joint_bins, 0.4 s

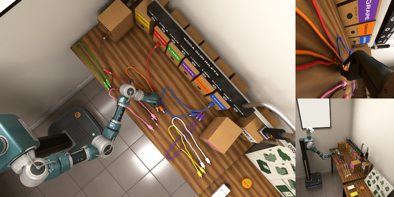R joints 44 18 -42 69 -20 -91 38, 660 -272 22, -14 -63 -76, 91 -38 15, 2, tips 15 38 124, 16 67 125, 7 44 71, -10 40 63, -21 39 57. Torso joints 730. Base. Camera 570 -291 1338, 6 6 -100, 77 -64 1

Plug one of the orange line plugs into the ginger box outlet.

173 109 130 84 138 125 89 0 128 131 127 128 125 127 128 128 127 128 129 127 128 128 127 128 128 128 128
